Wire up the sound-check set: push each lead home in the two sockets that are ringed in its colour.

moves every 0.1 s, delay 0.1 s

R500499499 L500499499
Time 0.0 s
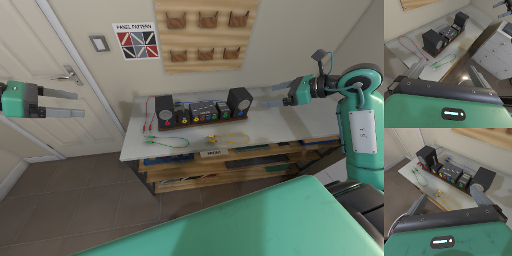C549 R577574359441558556562489578110e643613277 L418564331564557552565496424110e357604249

B500497502
B500488507
B500477515
B500465522
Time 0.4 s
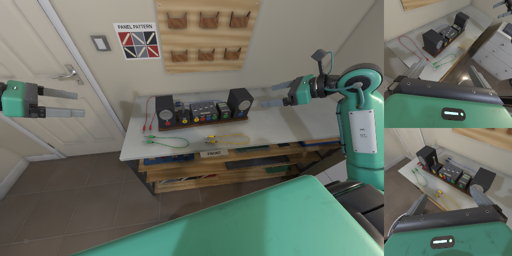C548 R578574359441559556562489577110e644613276 L418564331564556552565496424110e358604250

B501455529
B502446534
B502440538
B502435541
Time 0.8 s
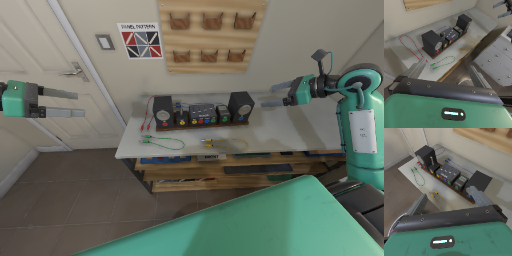C549 R577574359441558556562490577110e644613277 L418564331564557552565496424110e358604249

B502433543
B502433543
B502435542
B502438540
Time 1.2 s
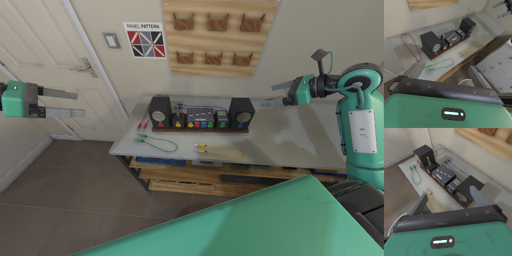C549 R577574359441558555562490578110e643613277 L418564331564557552565496424110e357604249

B502444536
B501452531
B500463524
L497500497 B500474517
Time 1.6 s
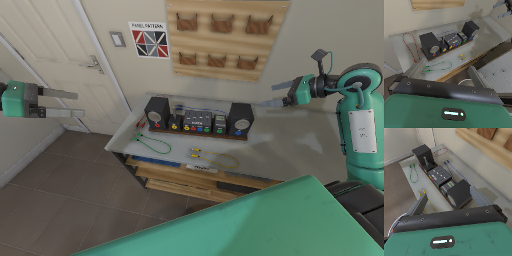C549 R577575359441558555562490578110e642613277 L418564331564557552565496424110e356604248

B500485510
hold
hold
hold
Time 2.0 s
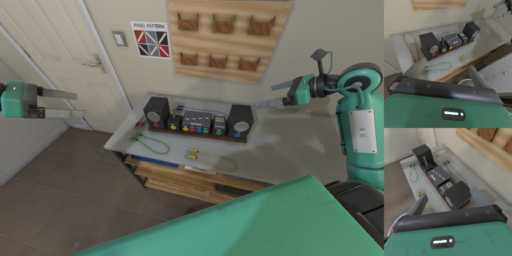C549 R577574359441558555562490578110e643613277 L418564331564557552565496424110e357604248

hold
hold
hold
hold
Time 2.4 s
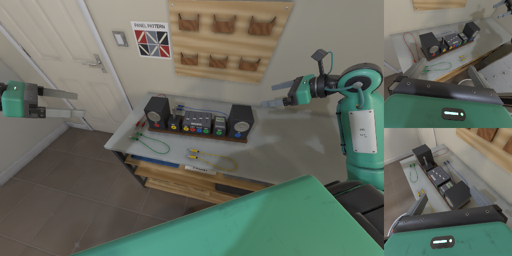C549 R577574359441558555562490578110e643613277 L418564331564557552565496424110e357604249

hold
R499500498500500499500 L504503499498498500500
R498502498499499498493 L510507500495496500493
R497504498498498497500 L517513500491493500500
R496506499498498497495 L523518501488491500495
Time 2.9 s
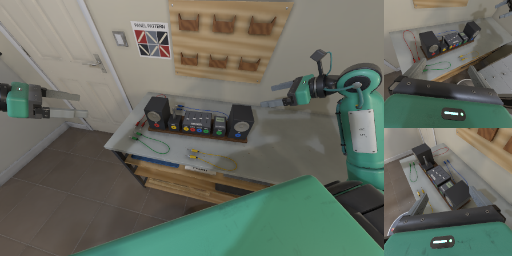C549 R577575359441560555562489578103e644612277 L420566331562558552567493426103e358604250

R495507498498498496500 L528521501486489500500
R495508498498497495495 L529523502486488500495
R494507497498497495500 L529523501486487500500
R494507497497497496494 L530523501486486500494
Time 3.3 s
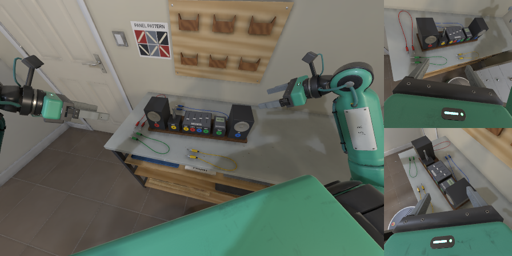C549 R575578359443565551558488580093e645609278 L431574332555568549578480440093e359603255

R494507497497497496500 L529523501487485501500e517504527
R495508498497497495495 L530523501487485501495e519506528
R494508498498497495500 L530522501488485501500
R494507498498497496495 L529522501488485501495
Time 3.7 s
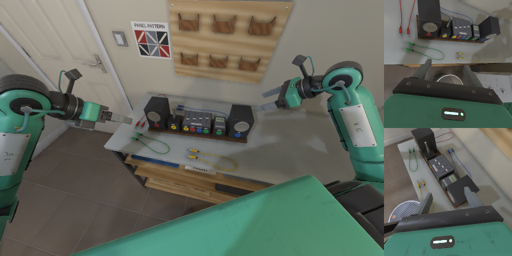C549 R572582358446571545554488584082e648603280 L445586333543579544589471466082e368605269

R494507497497497496500 L528522501489485501500e519501525
R494507497497497496494 L528522501489484501494e513491524
R494507497497497496500 L529523501490483502500e509482524
R494507497497497496495 L528522501491483502495e514485525
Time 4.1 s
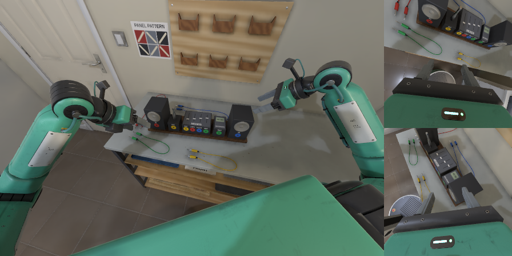C549 R570585358449576540550488586071e649600281 L456594334533586540594469489071e373604277

R494507497497497496500 L528522501491483502500e517486526
R494507497497496496495 L528522501491483502495e518482527
R494507498497496495500 L529522501492483502500e518478527
R494507498497497496494 L529521500493482503494e523484527
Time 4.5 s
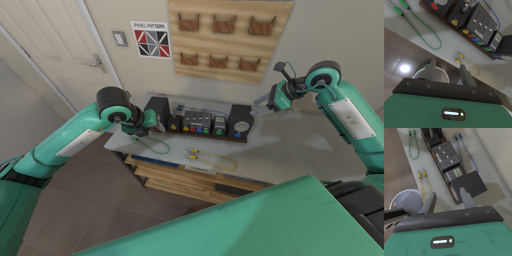C549 R568589357451580534545489589061e651594283 L468604335520592535595473517061e380597288

R493506497498497496500 L528521500493482503500e528485527
R493507496498496496495 L528521501494482503495e528482526
R494507497497496496500 L528521501495482503500e528479525
R494507497497497497495 L528521500495482504495e533484524
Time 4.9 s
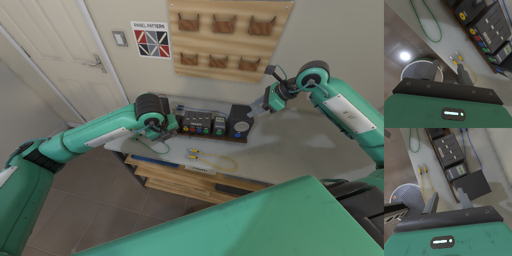C549 R565593357456585528539491592050e653584286 L482615336506596528586481547050e393587302

R494506497497496497500e503476507 L528521500495482504500e535486522
R494507497497496496495e501478508 L528521501496481504495e538488521
R495507497497497496500e498491510 L527521501497481505500e540487519
R495509497497497497496e494506512 L526523500498482505496e541494515
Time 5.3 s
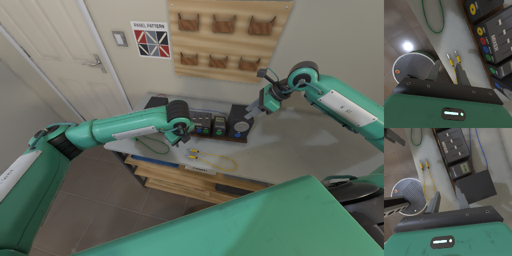C549 R563597356459589521534493594040e653576289 L494625337493597521571490570040e409581311

R495510497497496497500e492514513 L524524501499482505500e539504510
R495512497497496496497e490517513 L521525500499482505497e538506508
R495514497497496496500 L517527499499482506500e536506506
R496516497497496497500 L514529499500482506500e534512503
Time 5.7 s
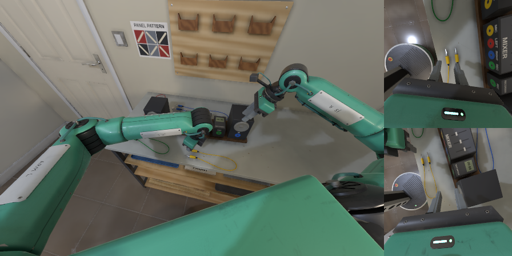C549 R561602355463592515529496596033e650582293 L504636337480597516550497586033e425583314

R497517497497497497500 L510530499500483506500
R498516497497498497500 L505527498501486505500
R499512498498498498500 L501520498501490504500
R499507498 L500512499501494502500
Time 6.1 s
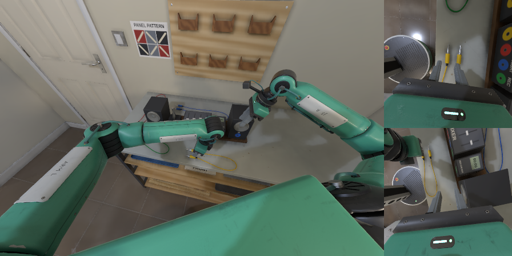C549 R560608355466594510525499597033e648585295 L508646337469595510531500595033e433588314

L499505499
R500500498
hold
R499499499
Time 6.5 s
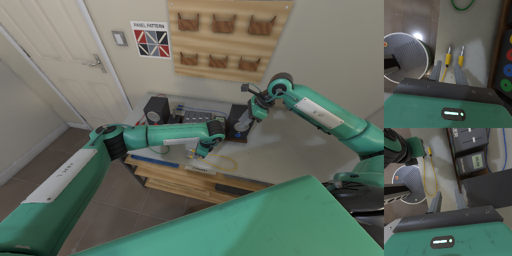C549 R560610355467594508524500597033e648586295 L508650337467594509526500597033e435590313

hold
hold
R499498498
L499498498
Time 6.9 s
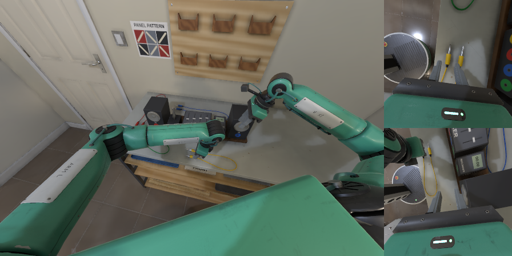C549 R560610355467594508524500597033e648586295 L508650337467594509526500597033e435590313

R499498498
hold
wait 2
L499501499
L499502499
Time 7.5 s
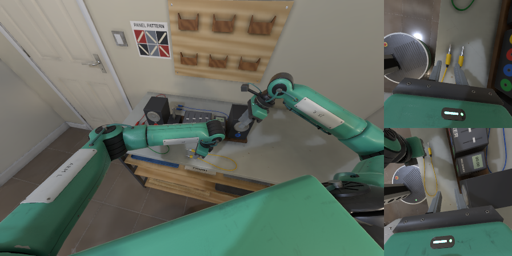C549 R560610355467594509524500597033e648586295 L508650337467594509526499597033e435590313

L498504499
L498504500500499500500
L498505500
L498505499
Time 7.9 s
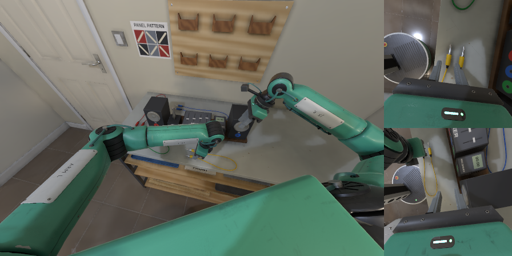C549 R560610355467594509524500597033e648586295 L507651337467594509525500597033e435590313

L498505499
L498504500
L497504500
L497504500
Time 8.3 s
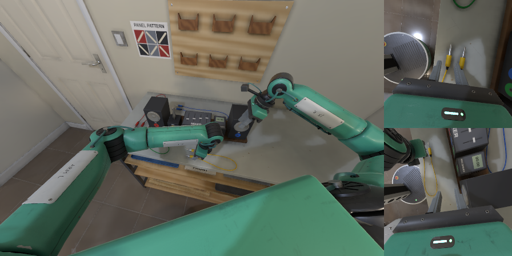C549 R560610355467594509524500597033e648586295 L507654338467594509525500597033e434592313

L497505499500499500500
L497505499
L497504499
L498504500
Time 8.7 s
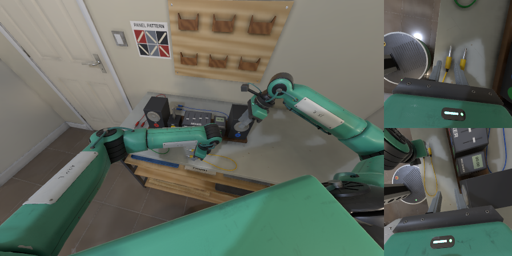C549 R560610355467594509524500597033e648586295 L506656338467594508524500597033e434593312

L498504499
L499504499
L499504499
L499503499
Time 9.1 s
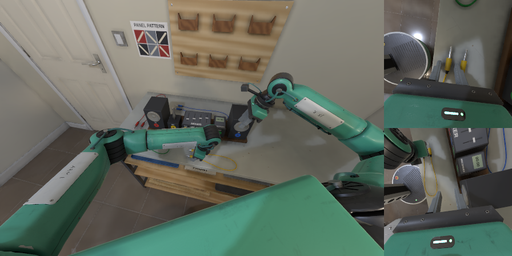C549 R560610355467594509524500597033e648586295 L505659338467594508524500597033e434594312

L499503499
L499503499
L499503499
L499499499
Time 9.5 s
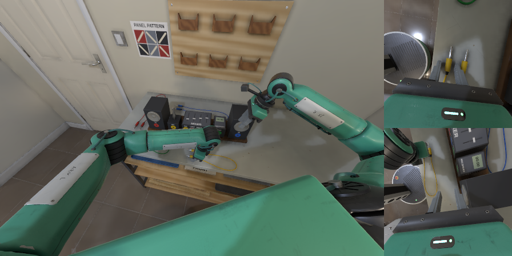C549 R560610355467594509524500597033e648586295 L505660338467594509524500597033e434594312

hold
hold
hold
hold
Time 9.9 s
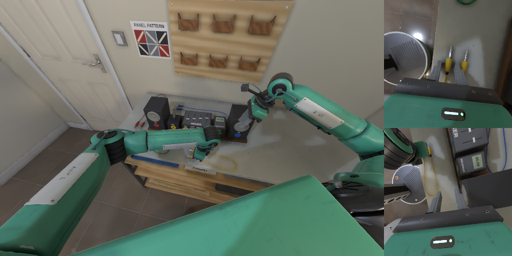C549 R560610355467594508524500597033e648586295 L505660338467594508524500597033e434594312

hold
hold
L500498499500500500467
hold
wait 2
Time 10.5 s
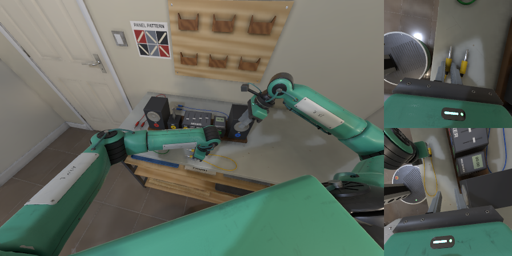C549 R560610355467594509524500597033e648586295 L505660338467594508524500597014e434594312

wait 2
R493503498 L499496498500502500500
R486508496 L499492497500504500500
R474515494 L497487494500508500500
R465520493 L496484489499512499500
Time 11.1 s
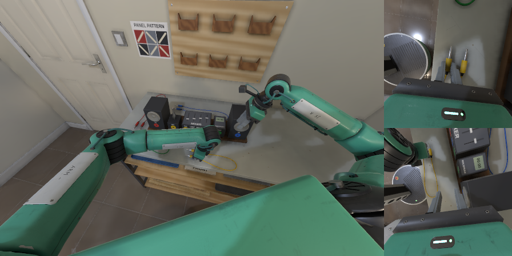C549 R557612354467594508524500597033e646589297 L505658338467594509527500596014e433593312

R459525492 L494484482499515499500
R457526492 L492487476500516500500
R457526491 L490492471500516500500
R457526491 L489495469500516500500
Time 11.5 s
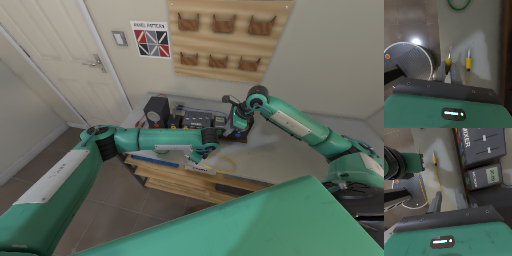C549 R541622352467594508524500597033e636602304 L503652331470594515546500589014e427589313

R457528492 L489496469500516500500
R458529492 L489498470500515501500
R461531492 L492499476500511501500
R465533493 L495499483500507501500
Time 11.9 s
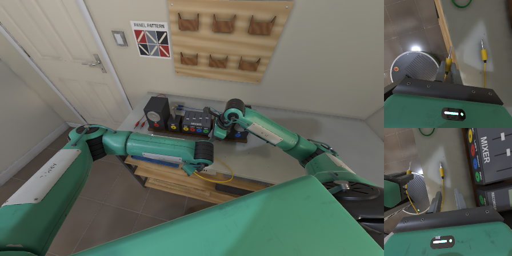C549 R522636349467594508524500597033e619618311 L498651317475594523567500574014e420588312

R473533494500500500500 L497499491
R482530496e484519494
R490522497
R496512498
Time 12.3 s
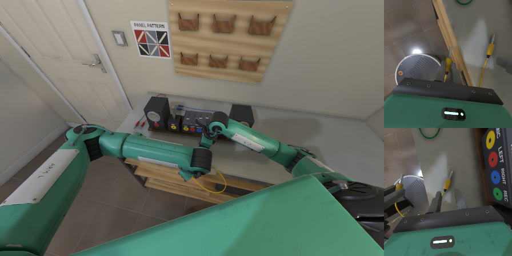C549 R512649347467594508524500597033e613624310 L497651314475594524570501571014e420587312

R499505499 L500499499
hold
hold
hold
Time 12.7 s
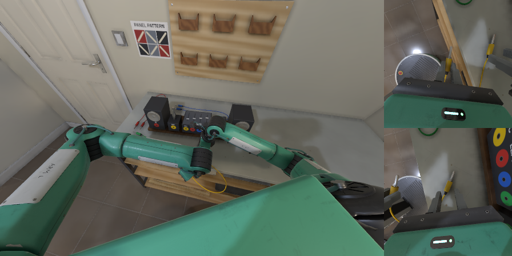C549 R511652347467594508524500597033e612626308 L497651314475594524570501571014e420587312

hold
R499497498500503500500 L498499498
R499495498500506499500 L496499498
R499493498500510499500 L492500497
R499492498500514499500 L489500496
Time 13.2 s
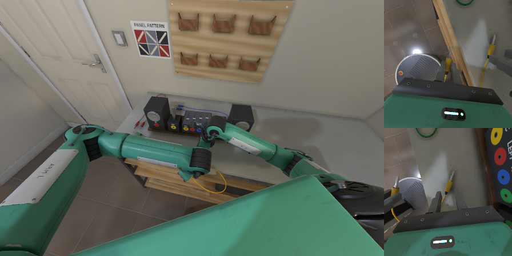C549 R511651347468594510529500596033e611626308 L496651314475594524570501571014e419587312

R499492497500517499500 L488499496
R499492497500518499500 L488499496
R499494498500518500500 L488499496
R499497498500517500500 L489499496
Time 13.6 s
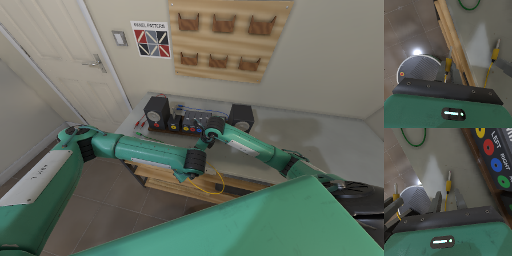C549 R511648346472594517552500586033e609628308 L492651313475594524570501571014e415587311

R499503498501516500500 L491499496
R499507497501514500500 L492500497
R499509498501509500500 L495499497
R500507499500505500500 L498499498
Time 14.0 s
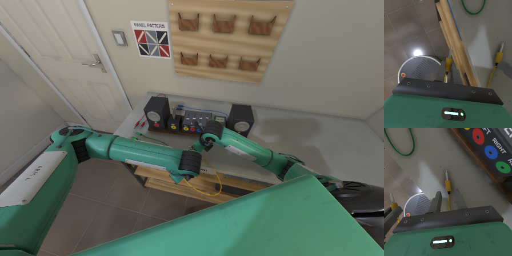C549 R511650346476594523569500572033e606632306 L488651312475594524570501572014e411587310

R500504499 L499499499
hold
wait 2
R499500499
R499501500501500500500
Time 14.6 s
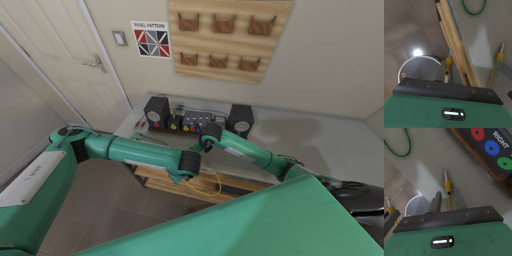C549 R511652346476594524571500570033e606633305 L488651312475594524570501572014e410587309

R498502501
R498503501
R497504501
R497504501500500501500
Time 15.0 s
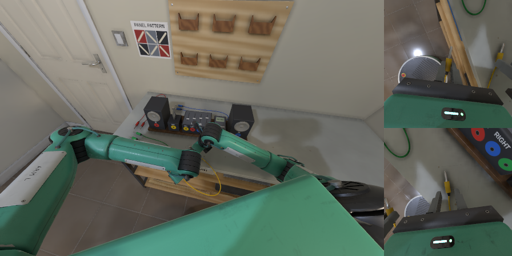C549 R510653346476594524571500570033e605633304 L488651312475594524570501571014e410587309

R497504501
R498504500
R498504500
R498504501
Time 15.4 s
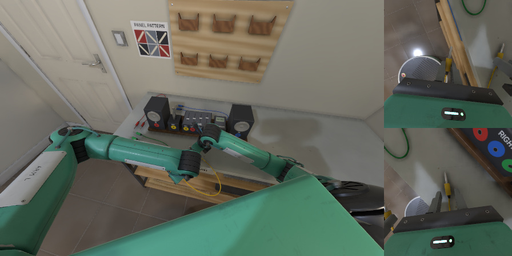C549 R509655347475594524571500570033e605634304 L488651312475594524570501571014e410587309

R498504501
R498504500
R498504499
R499503499
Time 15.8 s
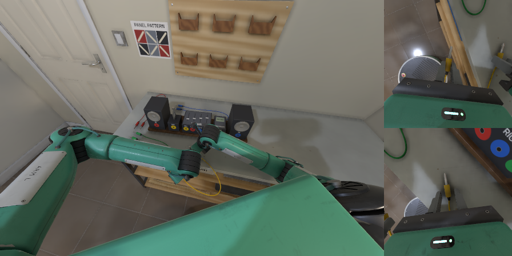C549 R509658348475594524571500570033e605634303 L488651312475594524570501571014e410587309

R499503500
R500503500
R500503499
R500503499
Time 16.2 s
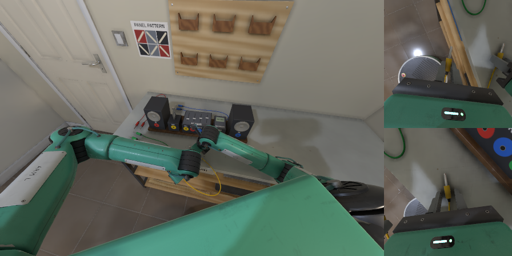C549 R509659348475594524571500570033e605634303 L488651312475594524570501571014e410587309

R500499499
hold
R499499499
hold
